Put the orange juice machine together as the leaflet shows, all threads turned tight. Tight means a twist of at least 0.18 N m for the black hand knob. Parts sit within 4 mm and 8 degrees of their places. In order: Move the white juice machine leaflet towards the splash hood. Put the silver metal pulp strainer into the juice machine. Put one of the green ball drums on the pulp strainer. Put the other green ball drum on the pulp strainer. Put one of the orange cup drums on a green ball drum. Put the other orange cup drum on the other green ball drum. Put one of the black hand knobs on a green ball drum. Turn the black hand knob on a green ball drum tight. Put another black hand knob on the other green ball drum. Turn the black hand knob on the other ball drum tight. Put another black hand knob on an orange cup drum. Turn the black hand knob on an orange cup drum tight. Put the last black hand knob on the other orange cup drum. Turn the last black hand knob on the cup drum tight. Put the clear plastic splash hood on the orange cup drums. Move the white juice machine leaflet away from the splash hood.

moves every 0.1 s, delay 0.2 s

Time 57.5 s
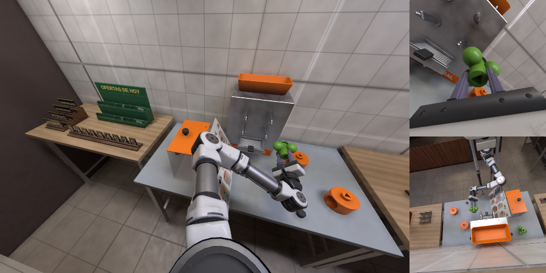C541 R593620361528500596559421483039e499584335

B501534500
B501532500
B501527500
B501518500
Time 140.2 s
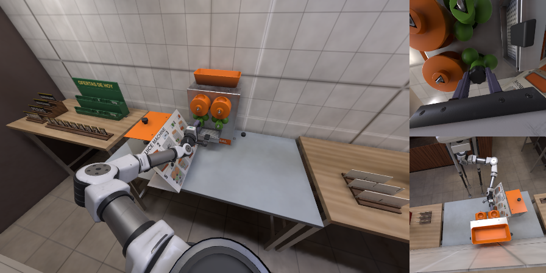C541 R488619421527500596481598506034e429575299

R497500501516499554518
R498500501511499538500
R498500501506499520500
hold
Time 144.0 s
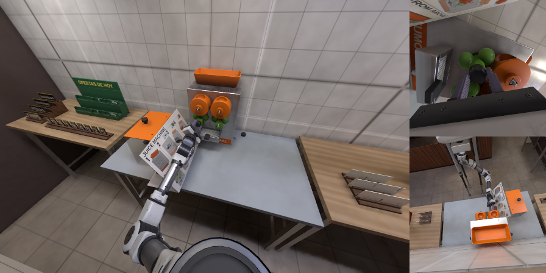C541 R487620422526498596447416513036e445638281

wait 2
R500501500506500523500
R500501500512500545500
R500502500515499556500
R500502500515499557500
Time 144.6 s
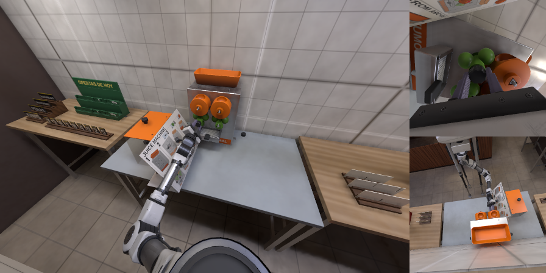C541 R487620422527499596465407508036e441634281

R500502500515499557500
R500503500515499557500
R500503500515499557500
R500503500515499557500e489479504
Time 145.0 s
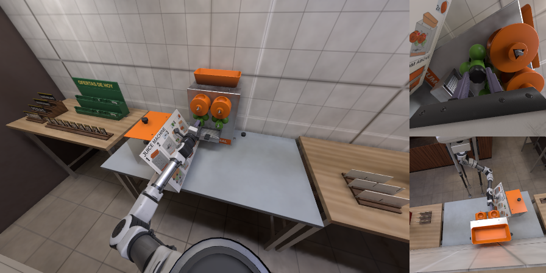C541 R487619422527499596534406489036e437628282

R499502501515499557490
R499502501515499556500
R499502501515499556500
R499502501516499557500
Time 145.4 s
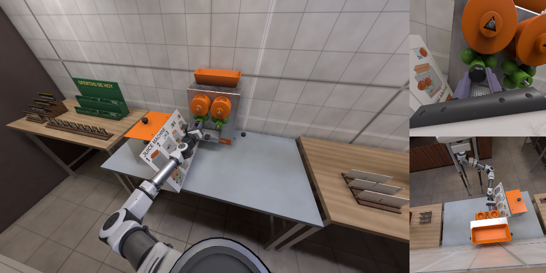C541 R487620422527499596590463475035e432620284

R499502501516499557500
R499502501515499557500
R499501501515498557500
R499501500516499557500e499450518
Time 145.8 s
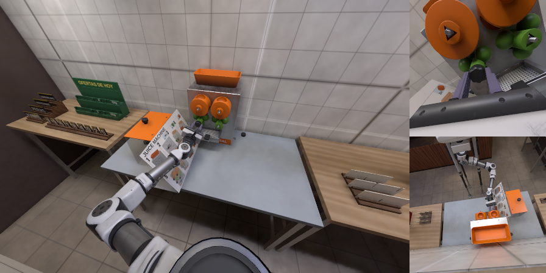C541 R487620422527499596582553478035e427602289

R499501500516499556500
R500501500516499556500
R500501500515499557500
R500502500515499557500
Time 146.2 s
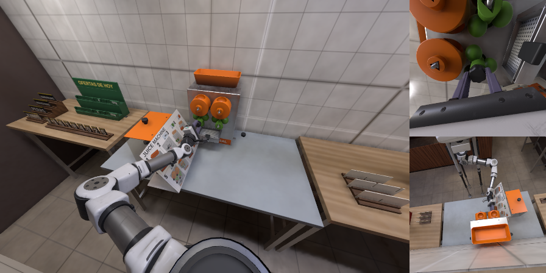C541 R487620422527499596517598497035e428581296

R500500500500500500500
R500501500494500478490
hold
R500500500
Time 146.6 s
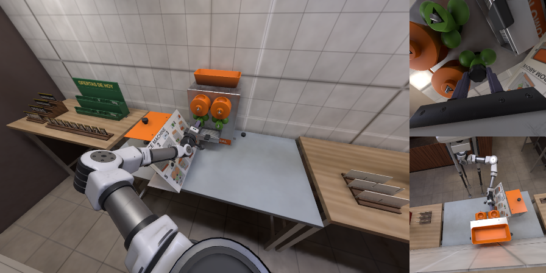C541 R487620422527498596485599506036e429576299

hold
hold
R500500500501500506490
R500500500504500515500
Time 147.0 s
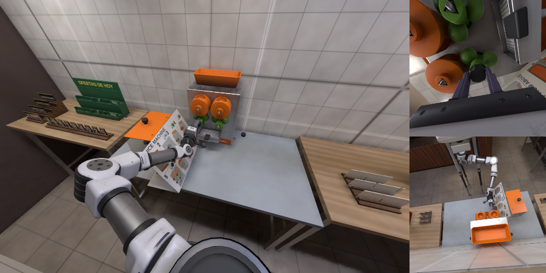C541 R487620422526498596488599505035e429576299

R501500500506500523500
R501500500507500526500
R500500501506500520500
hold
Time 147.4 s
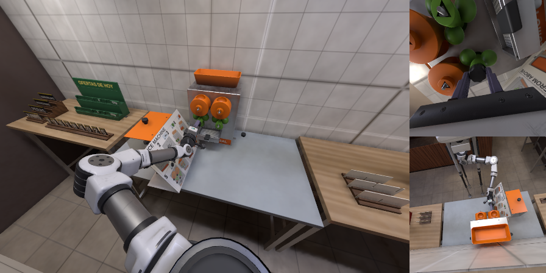C541 R487620422527499596472595509037e430572300

R500500501501500503500
hold
R500500500500500501531
hold
R499501498
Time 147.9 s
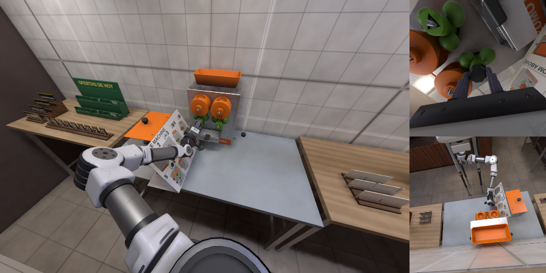C541 R487620422527499596456589514037e432569302

hold
hold
hold
hold
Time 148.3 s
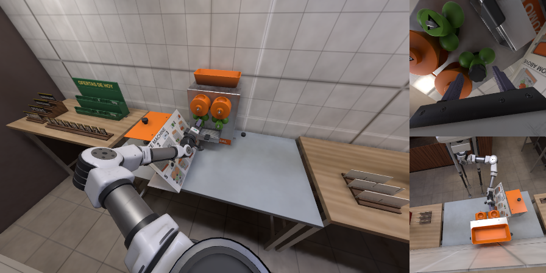C541 R487620421527499596455588514068e432568302

hold
R498500492
R495500483500500499503
R493500471498500497500
R493500465495500493500
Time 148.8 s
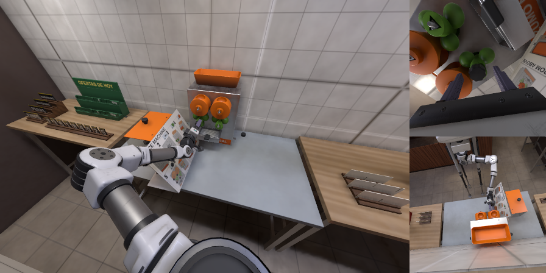C541 R486620418527499596456589514068e430568299

R498499470491499485500
R505498480488499478500
R511499486486498475500
R513500488485497474500
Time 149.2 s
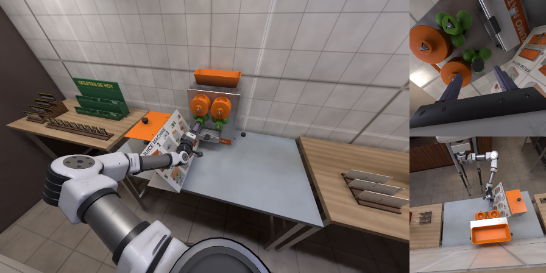C541 R485619406526505596473596503071e425565291

R514501489486496474500
R515502490486495475500
R516502491486495475500
R517502492486494475500
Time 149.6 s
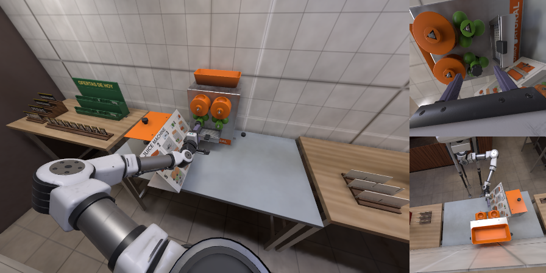C541 R491620401524515596511598482071e424564288

R517503492486493475500
R517504492486492475500
R517504492487491475500e501508504
R517503492487491476500e501510504
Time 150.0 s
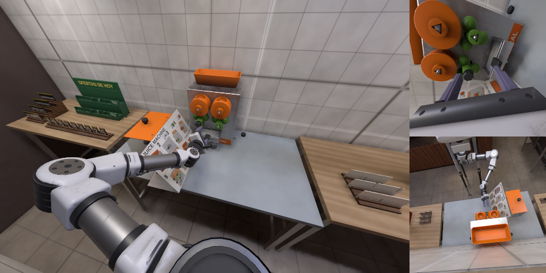C541 R497621398523524594542585468071e424564289

R517504492487490476500e501509505
R517504492487490476500e504511507
R518504492487489476500
R518504492487488477500
